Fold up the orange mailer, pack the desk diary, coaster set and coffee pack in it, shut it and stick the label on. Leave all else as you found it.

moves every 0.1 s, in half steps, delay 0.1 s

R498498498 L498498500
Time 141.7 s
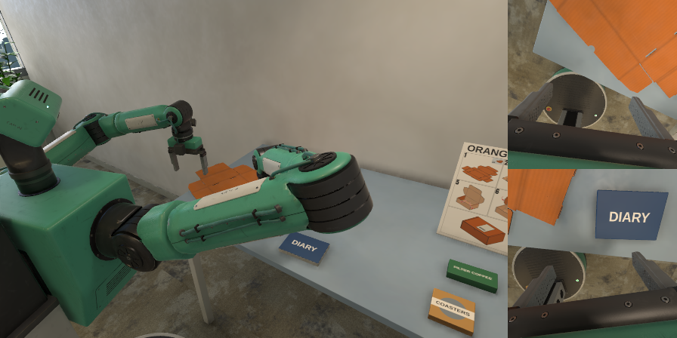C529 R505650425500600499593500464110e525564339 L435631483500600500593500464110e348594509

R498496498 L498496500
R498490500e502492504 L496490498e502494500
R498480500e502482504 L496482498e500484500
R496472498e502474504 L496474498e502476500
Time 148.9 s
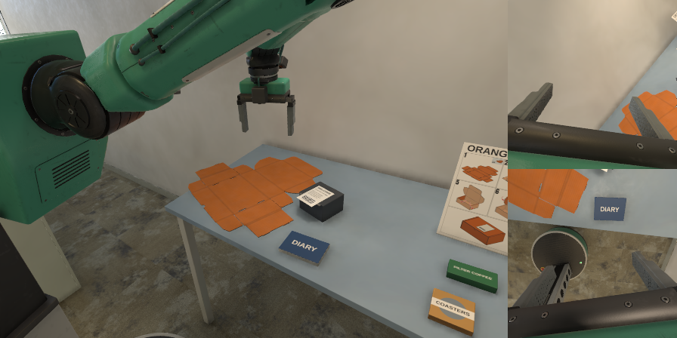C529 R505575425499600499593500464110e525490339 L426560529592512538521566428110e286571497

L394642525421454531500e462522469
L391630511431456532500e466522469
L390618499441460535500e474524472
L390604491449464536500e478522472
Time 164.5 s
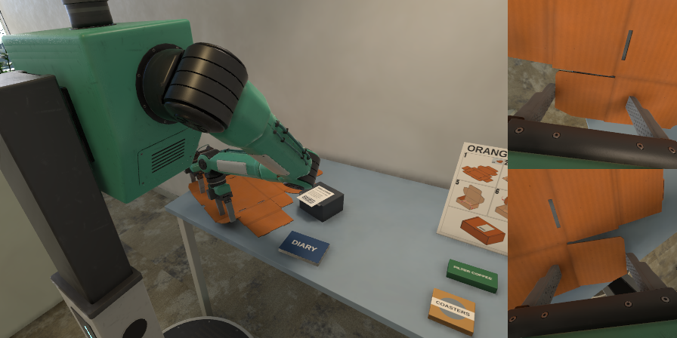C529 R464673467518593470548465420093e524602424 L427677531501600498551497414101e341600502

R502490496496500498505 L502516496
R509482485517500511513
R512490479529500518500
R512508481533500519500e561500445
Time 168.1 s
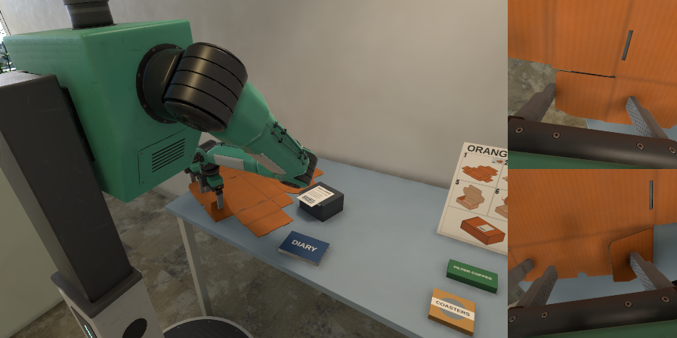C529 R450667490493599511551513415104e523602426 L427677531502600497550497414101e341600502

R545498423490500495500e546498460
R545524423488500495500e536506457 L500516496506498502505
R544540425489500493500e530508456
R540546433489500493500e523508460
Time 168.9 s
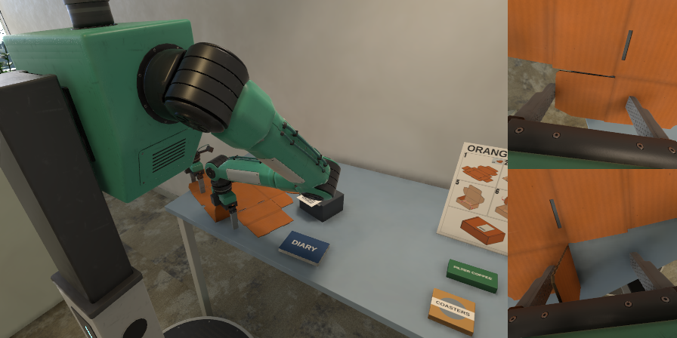C529 R464676466502600497551496414104e535603413 L427677531502600498550497414101e341600502

R502512498
R502516496 L502516496508498505500
R502516496496500498500 L502510494515498511500
L504504494525498516500
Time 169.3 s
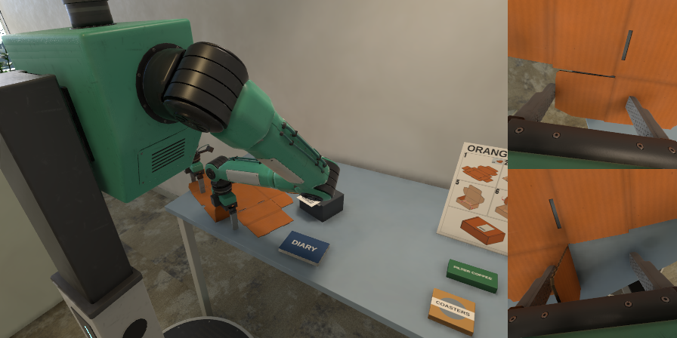C529 R464677466502600497551496414103e534604412 L427677531501600500550500414101e341600502

R502514496 L505502492529498518500
L507500491531500517500
L507500491531500517505
L507502489529500516500
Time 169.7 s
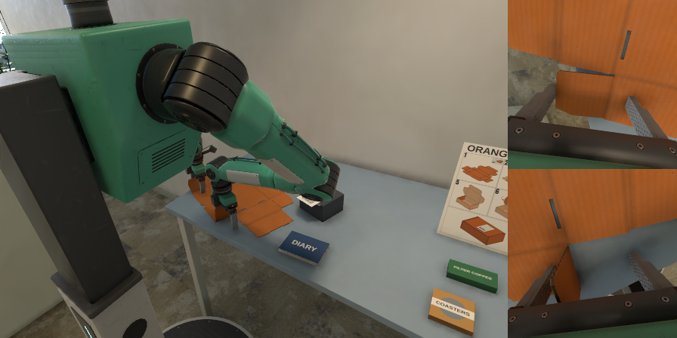C529 R464677467502600497551496414103e534604412 L427674531490598517549520415100e344602502

L507502487527500516505
L507502489523500512505
L500494498502500500505
L493486509481500488510
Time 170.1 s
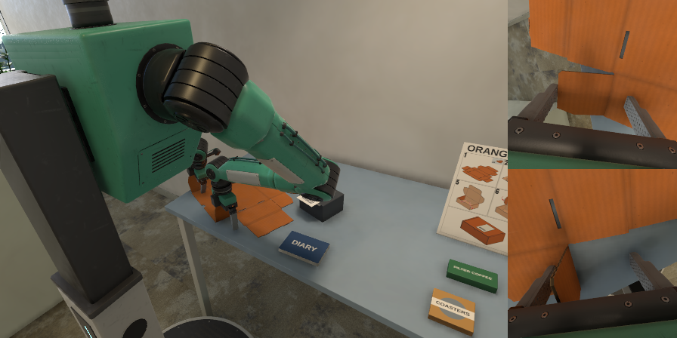C529 R464677467502600497551497414103e534604412 L428671530479591536546542422095e348605501

L489494517471500484511
L486510519469500481500
L489522509469500481500
L496524502469500481500
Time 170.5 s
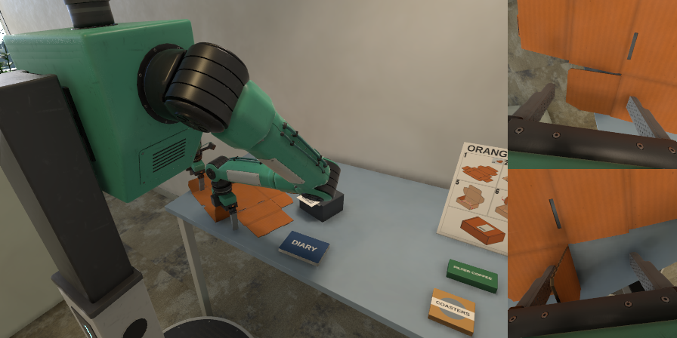C529 R464677467502600497551496414103e535604412 L426672533491598515550518415104e342600503

L502520496469498481500
L507514491471498484500
L510506481477500486500
L512494475485500491500
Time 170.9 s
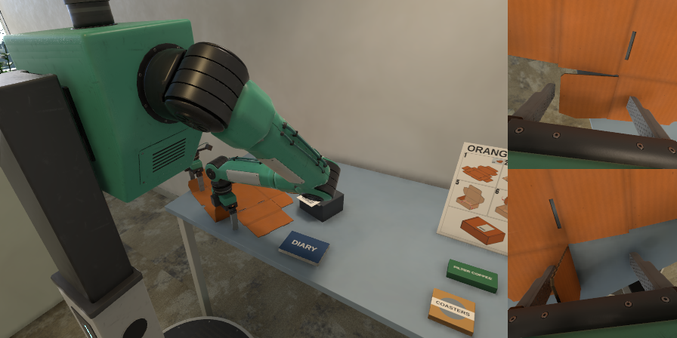C529 R464677467502600497551496414103e535604412 L427676532504600493551492414104e340599502

L512476477492500495500
L514460477496500498500
L521452464496500498500
L530454448
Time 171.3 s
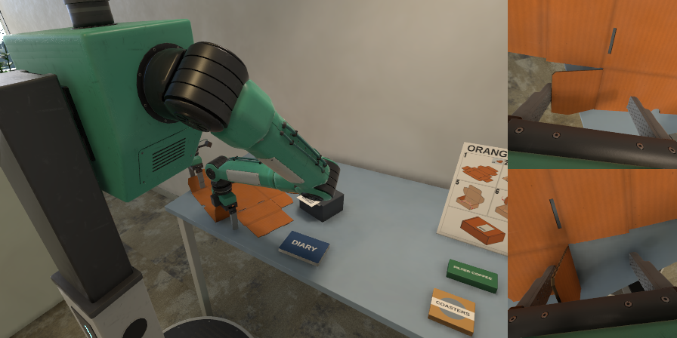C529 R464677467502600497551496414103e535604412 L429669528507599488551486415105e339598503

L540464433
L544476425
L545500423
L542526427
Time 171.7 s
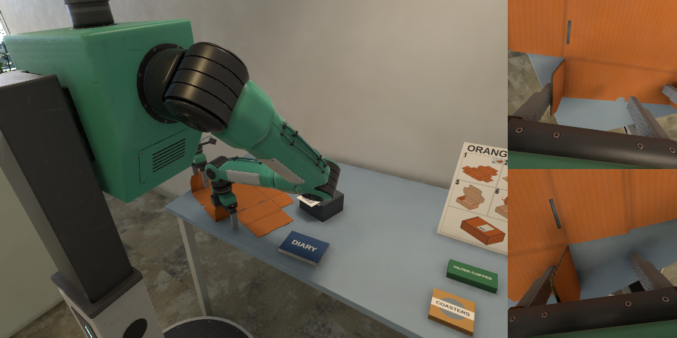C529 R464677467502600497551496414103e535604412 L437662514508599487551485415104e341601502

L533542443500502500500
L523548460502500500500
L512538477502500500500
L505526488
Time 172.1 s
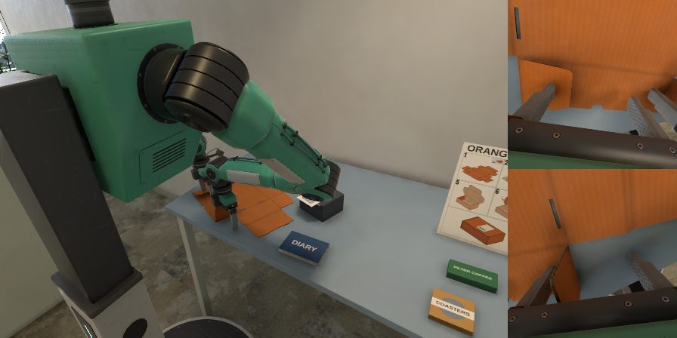C529 R464677467502600497551496414103e535604412 L444672503507599488551486415104e347608496

L500522496
L500522498
hold
hold
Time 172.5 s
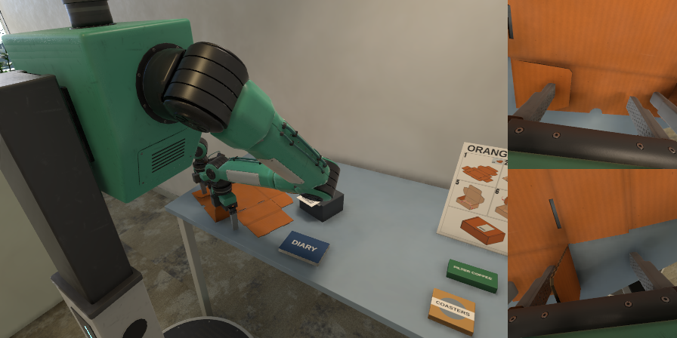C529 R464677466502600497551497414104e534604412 L444674502506599491551489415103e349609495

hold
L491478511496500498500
L484438527498500500500e479470530
L474420546502500502500
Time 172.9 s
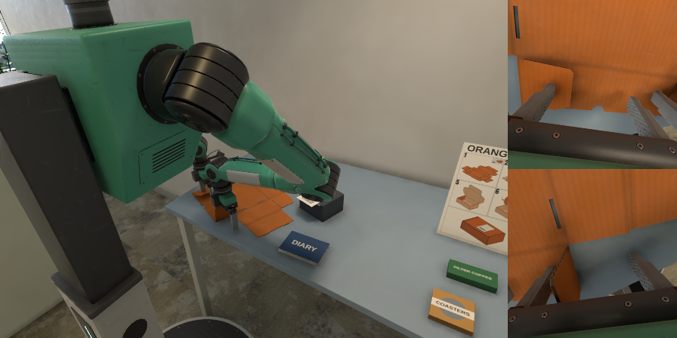C529 R464677467502600497551497414103e534604412 L443672503505599491551490414104e348609496

R502506496494502496507 L467426557504500502506
R502466494496502498500 L472440570506500502500
R504420494500500500500e525476508 L483454583508500505500
R510394495506500502500e538464505 L505474589506500504500
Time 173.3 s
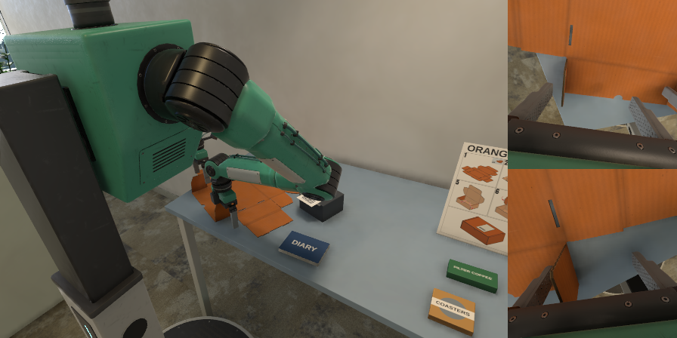C529 R464672466502600497551496414110e535603412 L437655518503600495551494414110e343600504

R525400492506500502500e545464496 L522492592506500504500
R559434491e554464478 L524506592506500504500
R593472494500500500500e564464457 L518512594506500502500
R607500491e563464445 L508522595
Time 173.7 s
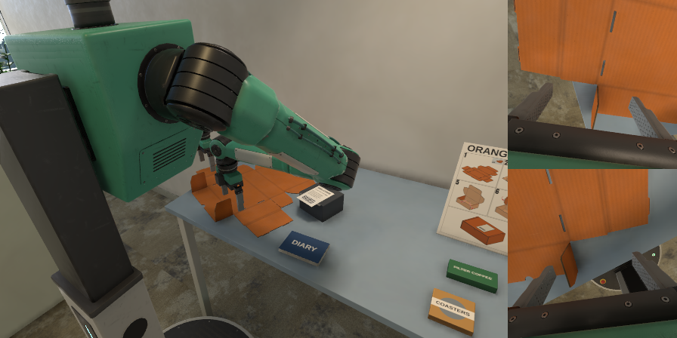C529 R474654465500600500551500414110e546596410 L441654540500600499551499414110e350597511

R607514487e557468441 L498530592
R598536480e545478438 L490534590
R584550477e531488442 L489532585
R550534482 L494520552
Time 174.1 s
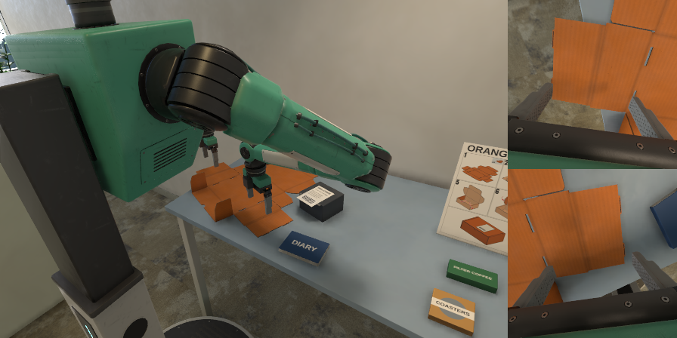C529 R496660462500600500551500414110e558589397 L440661561500600499551499414110e358596515

L497506516
R498500498
hold
hold
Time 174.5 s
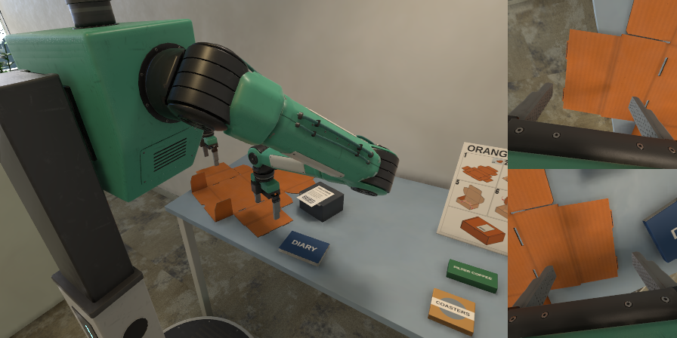C529 R500663461500600500551500414110e560588393 L440663565500600500551500414110e360595516

hold
R500500498 L502500496
R500500498
L500500498
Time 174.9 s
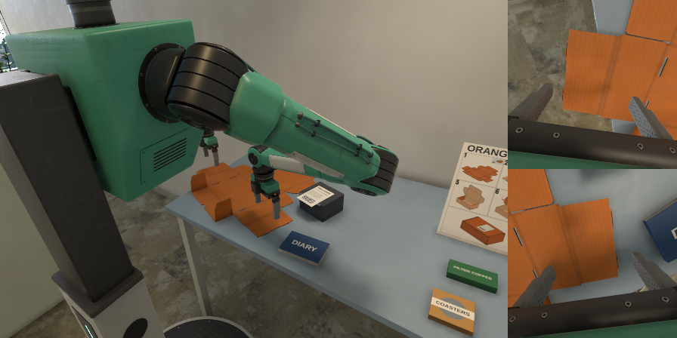C529 R500663461500600500551500414110e560589393 L440663565500600500551500414110e360595516

hold
hold
hold
R500542502504500502500 L500540502498502500500
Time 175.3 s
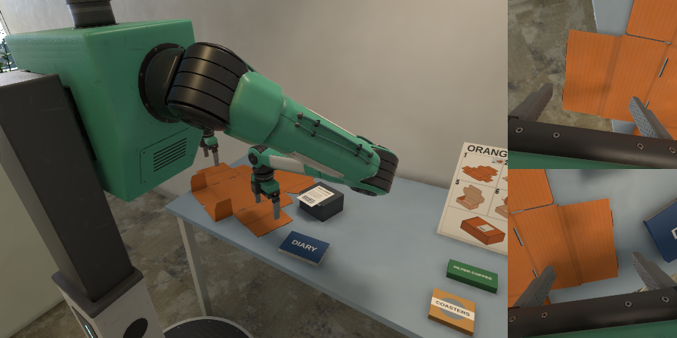C529 R500663461500600500551500414110e560589393 L440663565500600500551500414110e361595516

R500580504506502502500 L501578506494502498500
R500568502504502502500 L502568502
R500538500 L500536500
R498520498e496504506 L498520498
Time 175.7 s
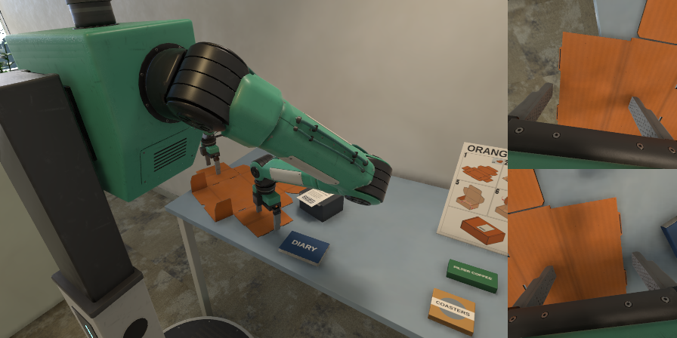C529 R500676462498600502550503413110e556593391 L440676566501600497550497414110e365598514

R498514498 L498512496
R500512500 L498516496
R500514500500500500495 L498520496502500502495
R498516502 L501520494
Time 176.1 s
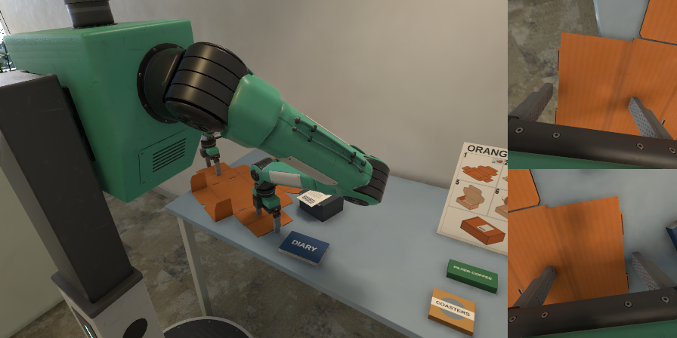C529 R500678462499600502550502414110e556594392 L440677566503600497550496414109e366599514

R498516504500500500495 L499520494504500504495
R498516504 L501520494
R498516504500500500495 L498520496504500504495
hold
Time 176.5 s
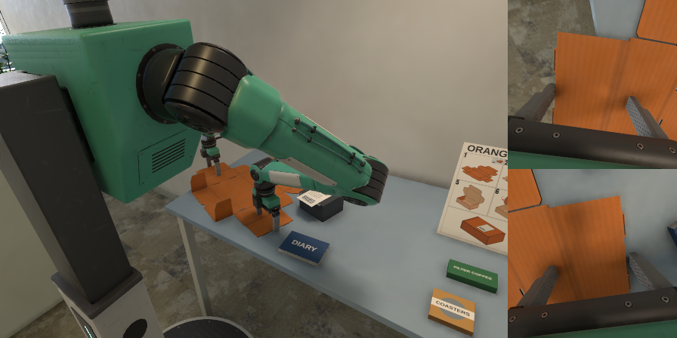C529 R500678463499600502550502414101e555594393 L441677565503600496550495414101e367599514

R498516502500500500495
hold
R500516500500500500495
hold
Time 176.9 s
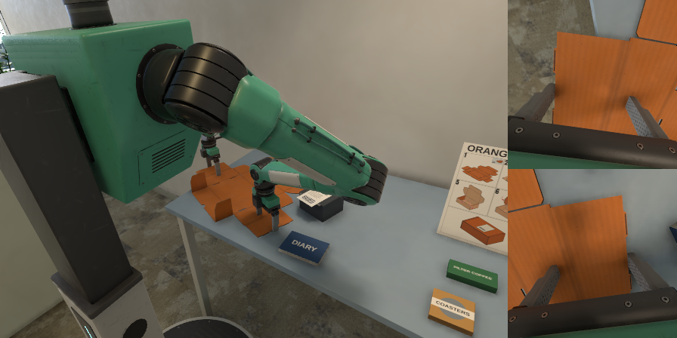C529 R499678463498600502550503414097e555594393 L441677565503600495550495414101e367599514

hold
hold
hold
hold
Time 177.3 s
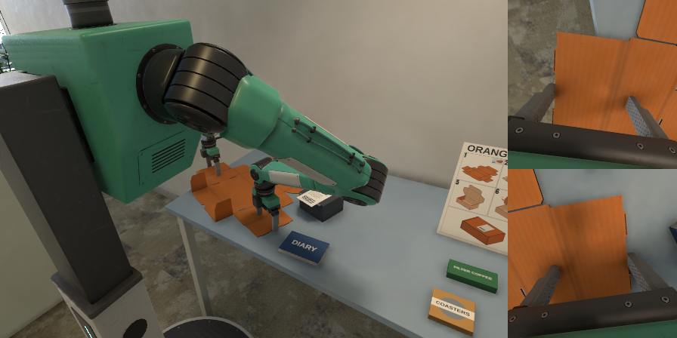C529 R499678463498600502550502414097e555594393 L441677565503600495550495414101e367599514

hold
hold
R500510500489500493500 L502514496517500511500
R498504500477500486500 L504508494529500516500
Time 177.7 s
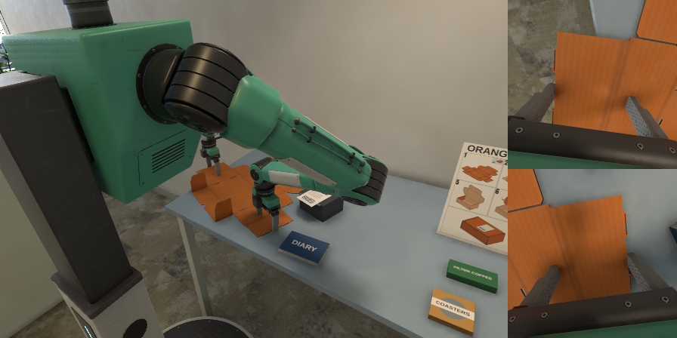C529 R499678463499600501550502414096e555594393 L441677565502600497550496414101e367599514

R498498500469500481500 L506504495533500519500
R498498502467500481505 L507504493531500519500
R496498504469500481500 L507504491531500517505
R496498506469500481500 L509504491531500517500
